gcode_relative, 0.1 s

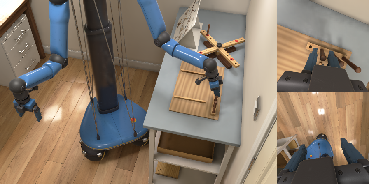R 377 -513 978, 0 0 -100, -62 -79 0, 94. L 529 515 897, 15 30 -94, 90 -44 0, 30. Base. Camera 1509 -334 2229, -64 23 -73, 36 93 -1

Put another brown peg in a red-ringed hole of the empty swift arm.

T2 G91 G1 X0.0 Y-0.1 Z-5.0
